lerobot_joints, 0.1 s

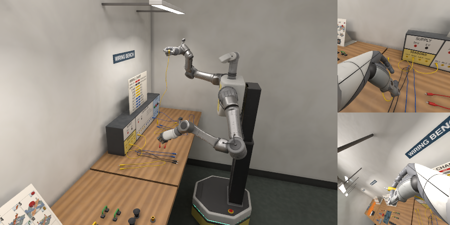R joints 78 48 -27 123 67 -52 125, 548 39 760, -14 99 -9, 99 14 0, 0, tips 18 39 122, 19 61 123, 7 49 68, -11 47 60. L joints -19 58 -4 136 23 -53 91, 482 396 184, 35 -49 -80, -82 -58 0, 12, tips 16 -30 122, 18 -71 123, 6 -47 80, -11 -43 71. Torso joints 804. Base. Camera 133 1687 932, 22 -90 -37, -97 -25 2
{"right_j1.pos": 78.2, "right_j2.pos": 48.0, "right_j3.pos": -26.9, "right_j4.pos": 122.7, "right_j5.pos": 66.6, "right_j6.pos": -52.3, "right_j7.pos": 124.8, "right_grip.pos": 0, "right_thumb_x.pos": 17.8, "right_thumb_y.pos": 39.1, "right_thumb_z.pos": 121.8, "right_index_x.pos": 19.4, "right_index_y.pos": 61.2, "right_index_z.pos": 123.4, "right_middle_x.pos": 6.8, "right_middle_y.pos": 48.9, "right_middle_z.pos": 67.7, "right_ring_x.pos": -10.8, "right_ring_y.pos": 46.8, "right_ring_z.pos": 59.9, "left_j1.pos": -19.5, "left_j2.pos": 57.9, "left_j3.pos": -3.9, "left_j4.pos": 136.2, "left_j5.pos": 22.6, "left_j6.pos": -53.1, "left_j7.pos": 91.0, "left_grip.pos": 12, "left_thumb_x.pos": 16.4, "left_thumb_y.pos": -30.5, "left_thumb_z.pos": 122.1, "left_index_x.pos": 17.9, "left_index_y.pos": -71.2, "left_index_z.pos": 123.1, "left_middle_x.pos": 6.5, "left_middle_y.pos": -46.5, "left_middle_z.pos": 79.8, "left_ring_x.pos": -10.6, "left_ring_y.pos": -43.3, "left_ring_z.pos": 70.9, "t1.pos": 803.7, "forward.pos": 0.0, "left.pos": 0.0, "turn_left.pos": 0.0}

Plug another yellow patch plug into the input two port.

{"right_j1.pos": 83.0, "right_j2.pos": 47.0, "right_j3.pos": -27.6, "right_j4.pos": 122.5, "right_j5.pos": 58.3, "right_j6.pos": -58.7, "right_j7.pos": 134.5, "right_grip.pos": 0, "right_thumb_x.pos": 18.8, "right_thumb_y.pos": 49.6, "right_thumb_z.pos": 118.4, "right_index_x.pos": 21.3, "right_index_y.pos": 50.7, "right_index_z.pos": 117.9, "right_middle_x.pos": 6.8, "right_middle_y.pos": 48.1, "right_middle_z.pos": 68.5, "right_ring_x.pos": -10.8, "right_ring_y.pos": 46.4, "right_ring_z.pos": 60.3, "left_j1.pos": -19.3, "left_j2.pos": 57.9, "left_j3.pos": -4.0, "left_j4.pos": 136.1, "left_j5.pos": 22.6, "left_j6.pos": -53.1, "left_j7.pos": 91.0, "left_grip.pos": 12, "left_thumb_x.pos": 16.5, "left_thumb_y.pos": -30.3, "left_thumb_z.pos": 122.1, "left_index_x.pos": 17.9, "left_index_y.pos": -70.8, "left_index_z.pos": 123.0, "left_middle_x.pos": 6.2, "left_middle_y.pos": -46.9, "left_middle_z.pos": 79.5, "left_ring_x.pos": -10.6, "left_ring_y.pos": -43.4, "left_ring_z.pos": 70.5, "t1.pos": 803.6, "forward.pos": 0.0, "left.pos": -0.1, "turn_left.pos": 0.0}
